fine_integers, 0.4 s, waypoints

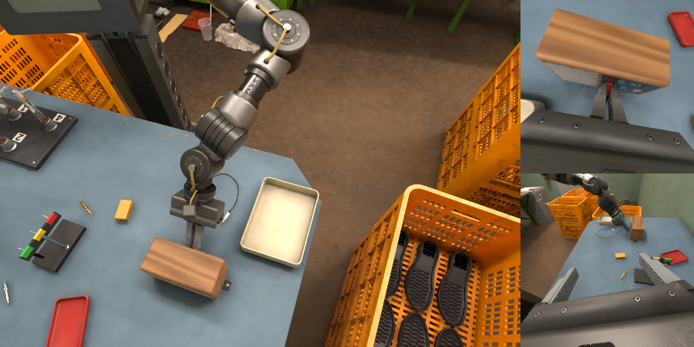R 441 -103 247, 14 90 -42, 98 -8 16, 110. L 642 324 43, 61 -21 -77, -33 -94 0, 7. Camera 847 501 727, -50 -2 -87, 1 100 -3
44059,-10286,24738,-15534,-15870,-11514,11000,64214,32370,4255,28112,-4784,10244,661

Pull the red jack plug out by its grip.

44055,-10265,24742,-15529,-15872,-11519,11000,61168,33474,4238,28111,-4776,10255,40
